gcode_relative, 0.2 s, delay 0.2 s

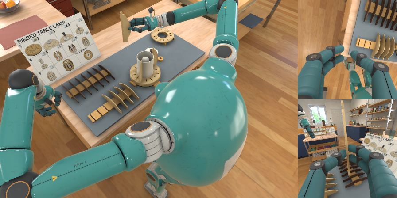R 535 -202 343, 43 90 0, 90 -43 -1, 0, tips 0 -8 145, 12 7 147, -12 8 146. L 432 339 295, 22 -16 -96, 10 -98 19, 13, tips 0 15 146, 12 -15 147, -12 -15 147. Base. Camera -127 420 953, 37 -45 -81, -75 -66 2

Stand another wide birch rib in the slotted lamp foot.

T2 G91 G1 X0.0 Y0.0 Z0.0 A0.0 B0.0 C0.0 S12.6
M100 (base) -9.1 29.4 -6.9
